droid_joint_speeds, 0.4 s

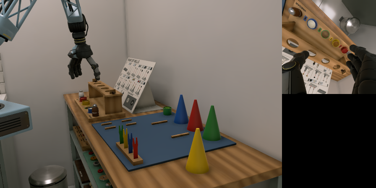R joints 17 32 47 106 -33 44 -51, 705 211 207, 18 7 -98, -12 99 5, 126, tips 0 -77 177, 30 73 178, 0 72 178, -30 73 179. Torso joints 525. Base. Camera -261 -901 411, 78 59 -22, 60 -80 -4

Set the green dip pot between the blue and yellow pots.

[0.51, -0.08, 0.06, 0.09, 0.14, 0.06, -0.30, 0.35, 0.000, 0.021, -0.001, 0.000, -0.033, 0.000, 0.000, -0.034, 0.000, 0.000, -0.034, 0.000, 0.000, 0.000, 0.000, 0.000]
